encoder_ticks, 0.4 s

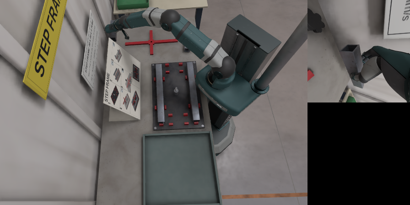R joints 74 59 65 5 -53, 260 -762 962, -35 -51 -78, 82 -57 0, 34, tips 17 22 124, 21 71 125, 4 71 125. Torso joints 675. Base. Camera 656 282 2040, -22 -37 -90, -77 63 -7
2891,2719,2787,2103,1449,34,17,22,124,21,71,125,4,71,125,675,0,0,2048

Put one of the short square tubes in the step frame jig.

2928,2653,2854,2102,1450,19,18,51,115,20,53,120,4,61,122,675,0,0,2048
